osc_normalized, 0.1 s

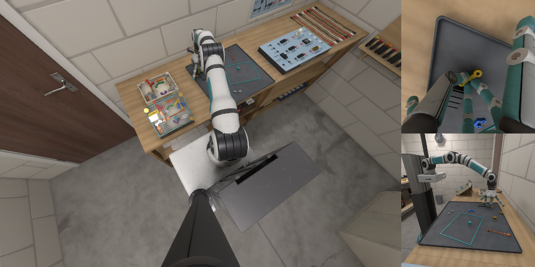R 735 -272 21, 0 0 -100, -54 -84 0, 10, tips 0 -11 148, 112 -36 130, 7 11 148, -9 12 148, -113 -37 129. Base. Camera -10 157 825, 31 -19 -93, -51 -86 0

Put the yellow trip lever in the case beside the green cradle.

[0.000, 0.000, 0.000, 0.000, 0.000, 0.000, 1.00, 0.000, 0.000, 0.000, 0.000, 0.000, 0.000, 0.000, 0.000, 0.000, 0.008, -0.005, 0.000, 0.000, 0.000, 0.000, 0.000, 0.000, 0.000]
